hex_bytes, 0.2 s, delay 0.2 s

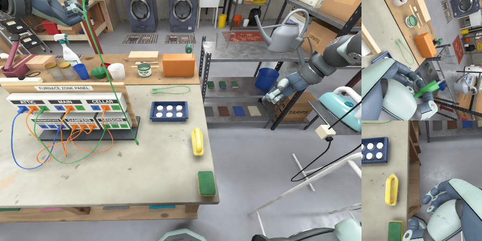R 269 326 373, -76 57 -31, 28 72 64, 20, tips 14 17 91, 14 62 92, 5 37 62, -8 34 55. L -205 72 427, 84 -11 53, 27 -76 -59, 3, tips 16 -27 90, 15 -47 92, 5 -38 53, -8 -36 47. Base. Head -8 49. Camera 676, 0 75 66, 100 0 0

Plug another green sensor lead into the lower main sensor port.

800800800800800800C0F80080080080080080080080080080080080078A87E6F783B82E819FFF800800800800800800800800800800800800800800800800800
